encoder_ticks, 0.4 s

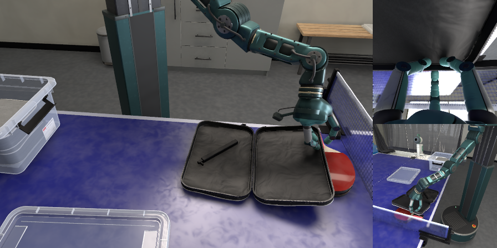R joints -14 48 37 -31 -71 -69, 693 128 69, 35 27 -90, -18 96 22, 23, tips 0 -18 153, 18 10 153, -17 10 153. Torso joints 673. Camera 894 -543 601, -60 49 -63, 63 78 0
1884,2597,2474,1691,1243,1266,23,0,-18,153,18,10,153,-17,10,153,673

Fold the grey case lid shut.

1884,2599,2469,1689,1245,1269,6,0,-9,153,10,6,153,-9,5,153,673
